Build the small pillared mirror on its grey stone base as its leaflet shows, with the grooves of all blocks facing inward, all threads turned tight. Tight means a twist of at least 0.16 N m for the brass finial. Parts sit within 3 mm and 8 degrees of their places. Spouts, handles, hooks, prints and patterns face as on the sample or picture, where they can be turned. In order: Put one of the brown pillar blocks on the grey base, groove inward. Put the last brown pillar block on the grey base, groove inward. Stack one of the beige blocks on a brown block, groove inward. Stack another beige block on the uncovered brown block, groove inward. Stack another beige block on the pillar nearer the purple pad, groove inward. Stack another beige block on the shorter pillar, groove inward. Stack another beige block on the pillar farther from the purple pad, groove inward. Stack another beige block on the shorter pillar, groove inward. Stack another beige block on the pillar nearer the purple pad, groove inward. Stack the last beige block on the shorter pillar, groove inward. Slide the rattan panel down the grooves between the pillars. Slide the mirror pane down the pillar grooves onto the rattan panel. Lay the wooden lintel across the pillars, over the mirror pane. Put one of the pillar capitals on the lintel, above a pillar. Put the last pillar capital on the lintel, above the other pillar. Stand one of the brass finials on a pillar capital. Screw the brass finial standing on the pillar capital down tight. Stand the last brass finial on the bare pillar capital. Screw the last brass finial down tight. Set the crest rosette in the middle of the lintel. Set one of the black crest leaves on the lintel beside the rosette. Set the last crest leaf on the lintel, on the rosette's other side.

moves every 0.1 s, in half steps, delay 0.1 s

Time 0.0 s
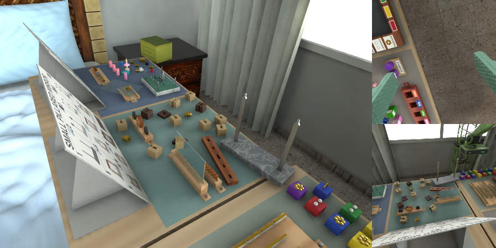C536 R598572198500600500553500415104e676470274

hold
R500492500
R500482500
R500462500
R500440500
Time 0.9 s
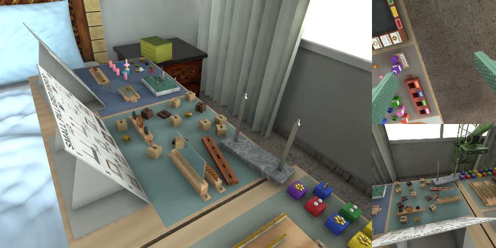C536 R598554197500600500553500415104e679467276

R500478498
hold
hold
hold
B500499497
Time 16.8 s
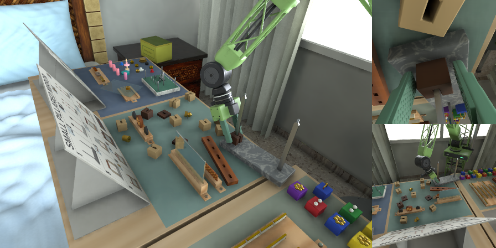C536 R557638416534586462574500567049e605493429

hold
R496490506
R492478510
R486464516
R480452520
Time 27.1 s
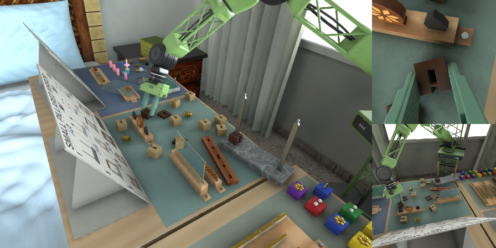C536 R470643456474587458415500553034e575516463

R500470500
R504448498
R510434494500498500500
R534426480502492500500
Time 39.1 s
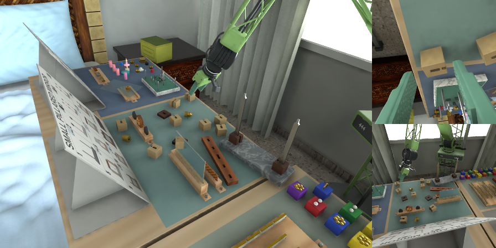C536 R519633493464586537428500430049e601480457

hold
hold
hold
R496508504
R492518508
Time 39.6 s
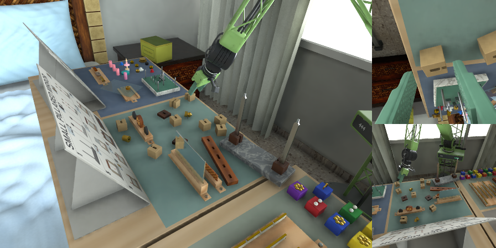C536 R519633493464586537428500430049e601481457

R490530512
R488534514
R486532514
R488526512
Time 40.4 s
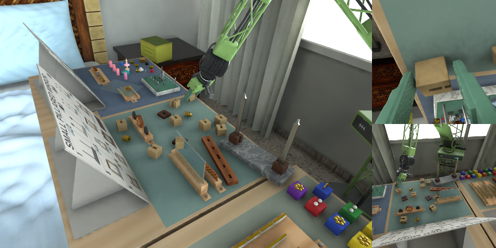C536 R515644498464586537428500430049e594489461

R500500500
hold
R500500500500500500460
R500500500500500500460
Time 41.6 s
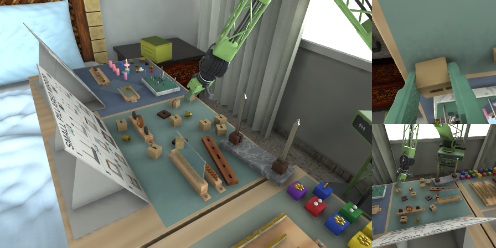C536 R515643498464586537428500430035e594488461

R502452498
R504438494500498500500
R508442484498494496500
R512456476494492494500
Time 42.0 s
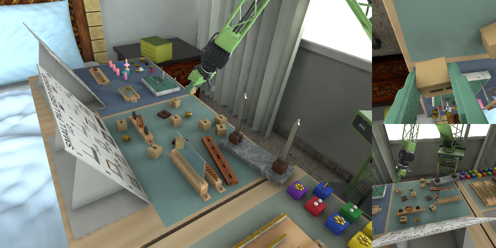C536 R516631496464586536430500429035e601480459

R512470476492490492500
R512476478494488492500
R510484480494490492500
R510488482494490492500
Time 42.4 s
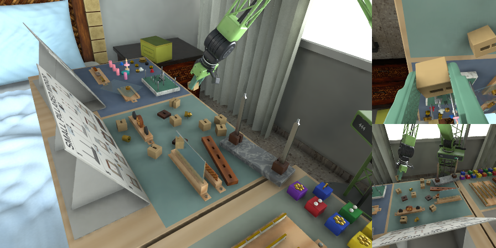C536 R518626491467590528436500424035e606475458

R512486484494488492500
R512486480494488492500
R510486476494486492500
R512486476494484492500
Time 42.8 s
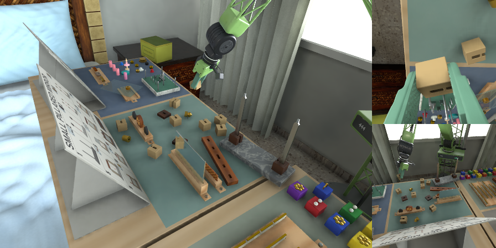C536 R521623487470593521443500418035e609473457

R516482474494484490500
R518478466492480488500
R521474458492474486500
R525472452494472486500
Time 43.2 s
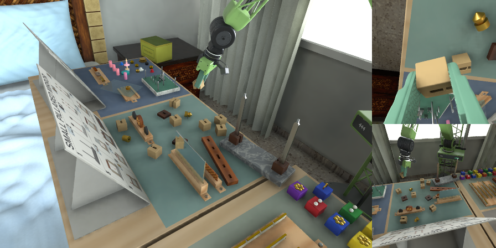C536 R525618480475596512457500410035e613469455

R527468448494470486500
R527466446496466488500
R529466446498466490500
R529466444498466492500
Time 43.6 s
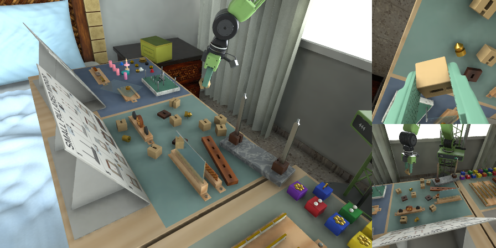C536 R530612469481598505477500403035e617465452

R531464444498464496500
R531464444500464498500
R529464442500466500500
R527466444498466504500
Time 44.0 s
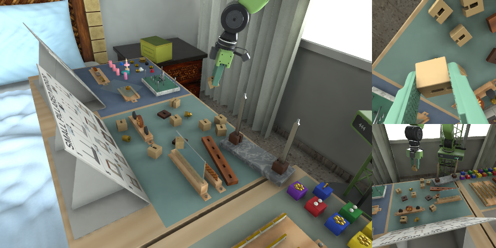C536 R537603455483599499507501400035e627457444

R527466444498466508500
R525466444498466510500
R525468446496468512500
R525470448494468514500
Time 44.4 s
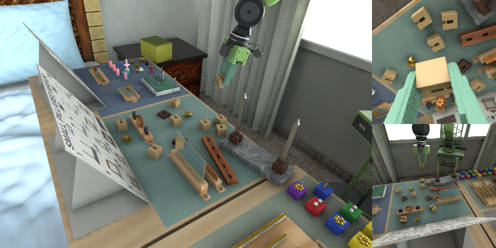C536 R543596443476597493532501405035e637450439

R523472450494470514500
R519476454492474514500
R519480458490476514500
R517482462490476514500
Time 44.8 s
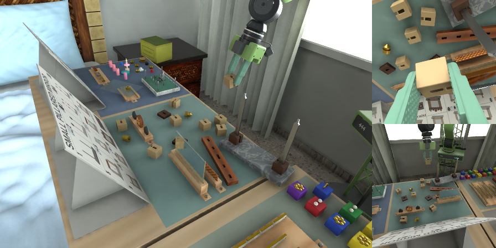C536 R548590432468593482551500414035e646446437

R515484462492478512500
R515486460490480512500
R521486454490482512500
R525488450490484512500
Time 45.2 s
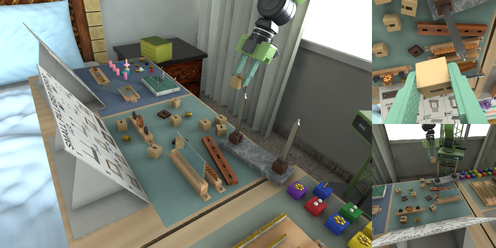C536 R552587423463588471563500422035e651443436

R521494456492490508500
R514498470
R508500484498498500500
R504500494500498500500
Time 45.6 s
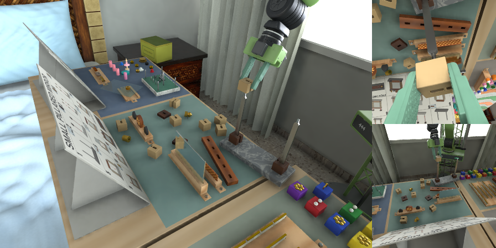C536 R556586416462586466567500426035e653442434

hold
hold
hold
R500504500
R500508500
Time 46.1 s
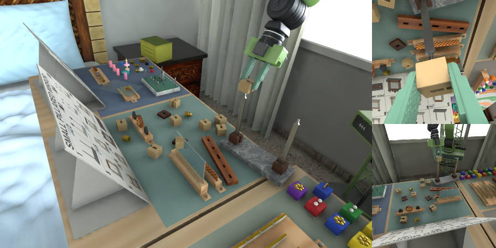C536 R556586416462586466567500426035e653442434

R498510500
R498510502
R500512502
R500512500
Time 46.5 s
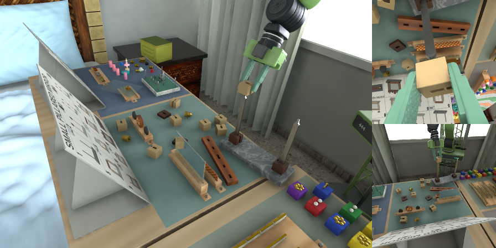C536 R555589416462586466567500426035e651443434

hold
hold
hold
R500510500
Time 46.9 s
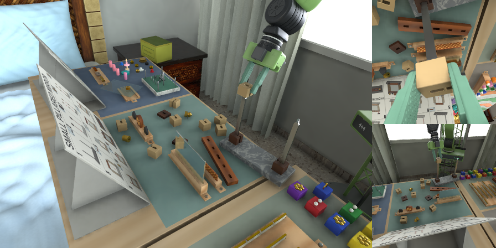C536 R555590416462586466567500426035e650444434

R500520500
R500530500
R502538500
R500554500
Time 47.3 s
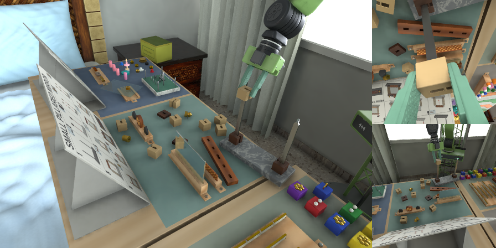C536 R555595416462586466567500426035e645446434

R500568500
R500574500
R500576500
R498576500
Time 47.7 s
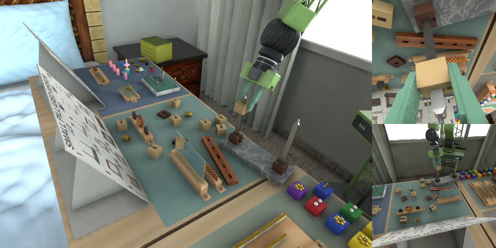C536 R556608416462586466567500426035e635452435

R500576500
R502568500
R500560500
R500542500
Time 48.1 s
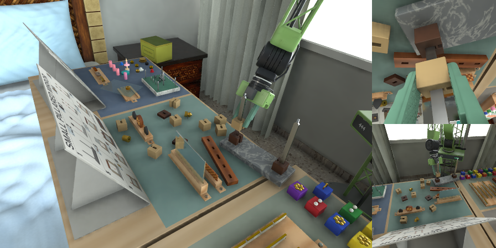C536 R555626416462586466567500426035e617463436

R500524500
R502508500
R500502500
hold
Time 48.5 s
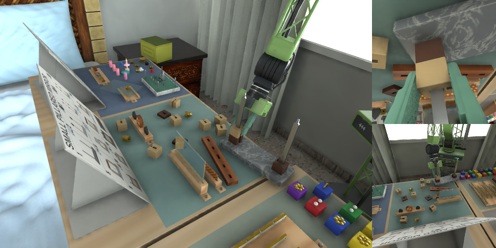C536 R555630416462586466567500426035e614466436

hold
R500500500500500500514
hold
hold
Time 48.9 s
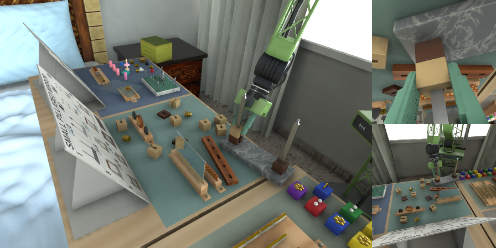C536 R555630416462586466567500426044e614466436

hold
hold
hold
R506490504
R510476510
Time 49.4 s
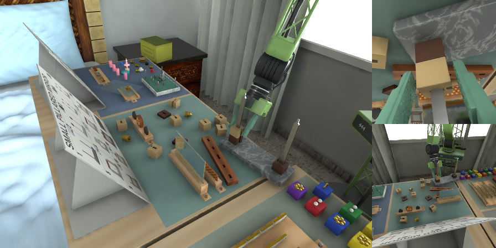C536 R556630416462586466567500426049e615465436

R516462516
R518456520500498500500
R508464524500492498500
R494478524502486498500
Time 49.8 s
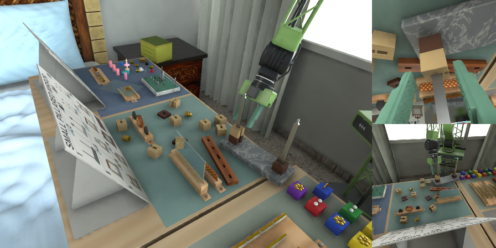C536 R559621420463586465569500428049e624459439

R484492524504480496500
R482496524506476496500
R478500524506472496500
R474504524506468496500
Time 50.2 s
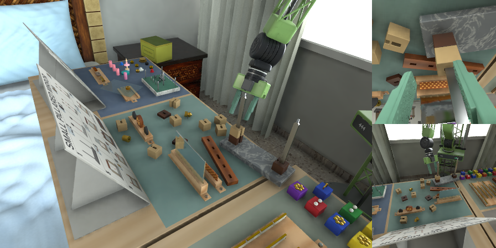C536 R555620426472588462581500441049e623460443

R468506530508462496500
R462510533508454496500
R456512537506448498500
R453516541504444498500
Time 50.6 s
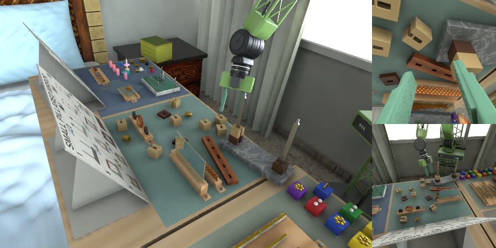C536 R547622433488591460596500471049e615466448

R451516541500442500500
R451514539496442500500
R450516537494444500500
R452520535490444500500
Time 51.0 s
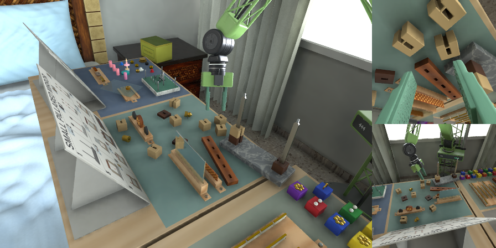C536 R536625442507590457599500515049e603478455

R456526531488448498500
R460530527488454496500
R474530512492468496500
R488528502496486498500
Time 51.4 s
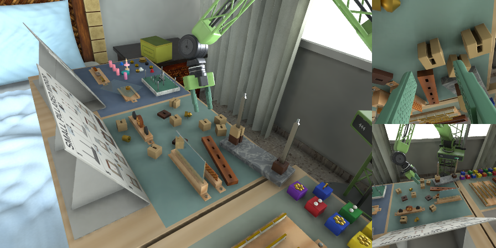C536 R528631447524586455588500548049e590493459

R498516496498496500500
hold
hold
hold
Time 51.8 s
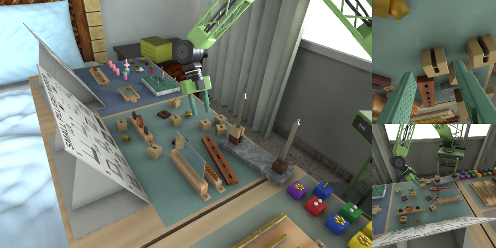C536 R527633447525585455587501549049e588494459

R502508496
R504518492
R508528486502500500500
R510532482
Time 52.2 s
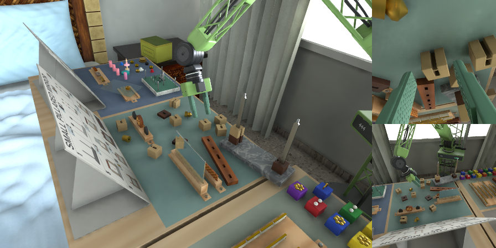C536 R528636445525586455587500549049e588495459

R510530482
R508528486
R506522490
R506516494
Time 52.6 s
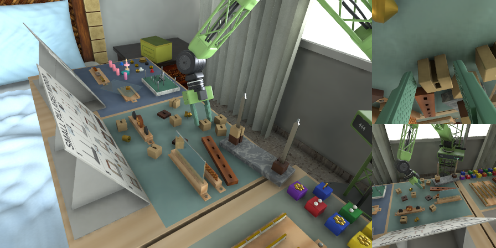C536 R530643442525586455587500549049e585498456

R504508496
hold
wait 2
R500500500500500500460
R500500500500500500460
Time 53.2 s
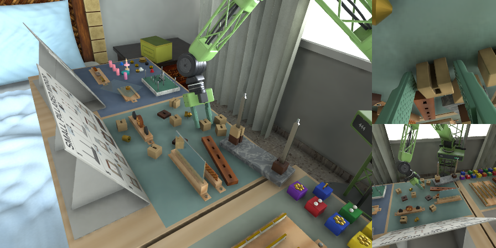C536 R530644441525586455587500549049e585499456

R500500500500500500460
R500500500500500500460
hold
hold
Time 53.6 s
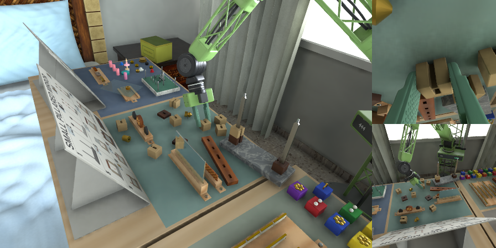C536 R530644441525586455587500549035e585499456

hold
hold
R500486502
R500470500
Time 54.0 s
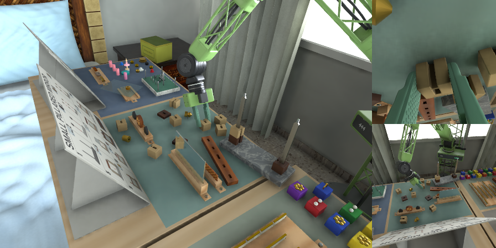C536 R530644441525586455587500549034e585498456

R502450498
R502438490
R508430466500498500500
R515432438500496500500
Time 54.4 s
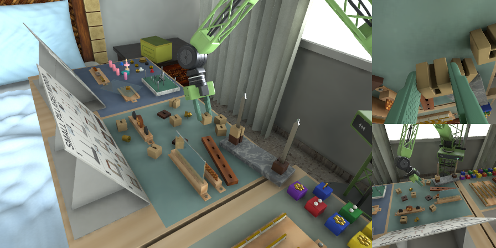C536 R531632440525586455587500549034e591490453

R519440420500494500500
R521448414500492500500
R523454408500492498500
R525452408500494498500
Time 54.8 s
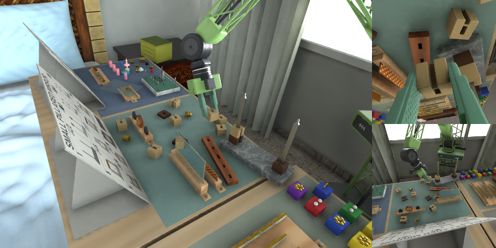C536 R535620422527586457584500554034e598480440

R531452412498494500500
R537452414498492500500
R545450419500492500500
R551450423500494500500
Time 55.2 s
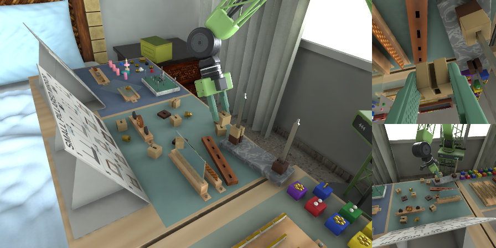C536 R542609402529586459581500558034e607471428

R561448431498494500500
R567450435500494498500
R573450443500492498500
R579450451500492500500
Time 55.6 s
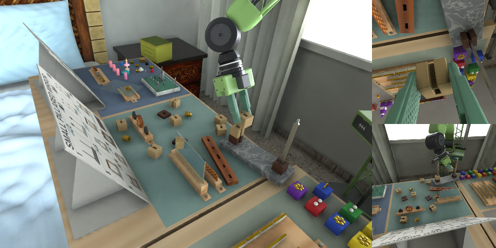C536 R556598387531586460579500562034e621461420

R586452463498494500500
R590456473498494498500
R588468491500494498500
R582478507500494500500
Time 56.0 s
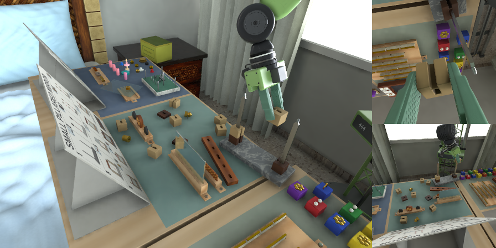C536 R575588379533586461576500566034e637451417

R558488517
R532498518
R512502510
R504500504
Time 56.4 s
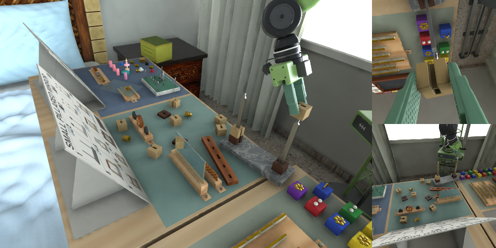C536 R586586382534586462574501567034e643447419

hold
hold
hold
R500504500
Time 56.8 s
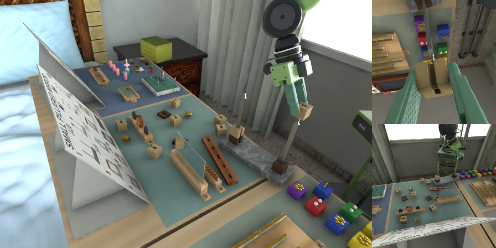C536 R587586383534586462574500567034e643447419

R500510500
R500512500500500498500
R500510500
R498510500
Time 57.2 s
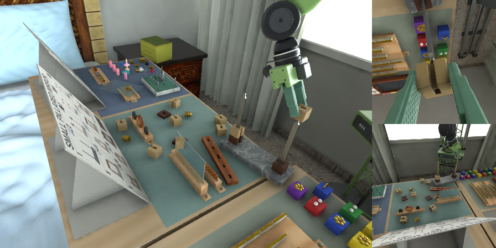C536 R587588383535586462574500567034e641448418

R500512500
hold
R500502500
hold
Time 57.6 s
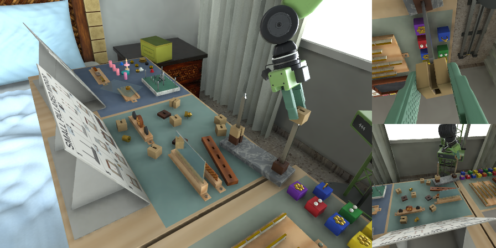C536 R587590383535586462574500567034e640449418

hold
R500510500
R500520500
R498530500
R500538500
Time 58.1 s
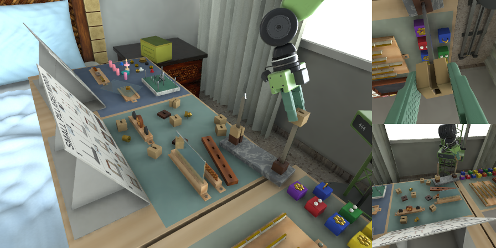C536 R587592383535586462574500567034e639450418

R500554500
R500568500
R498574500
R500576500
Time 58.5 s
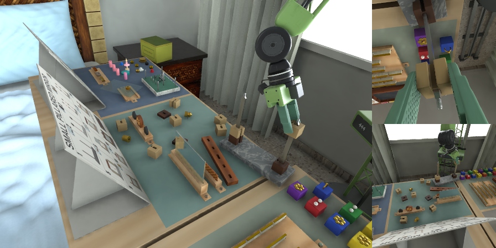C536 R587604383535586462574500567034e630455417

R500576502
R500574502
R500568500
R500560500
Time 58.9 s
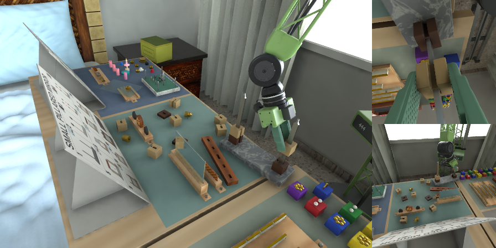C536 R587623383535586462574500567034e615466414

R500542500
R500522500
R500508500
hold
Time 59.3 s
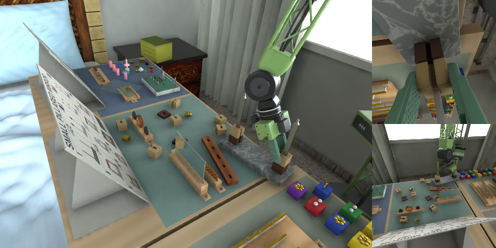C536 R587630383535586462574500567034e610470414

hold
R500500500500500500514
hold
hold
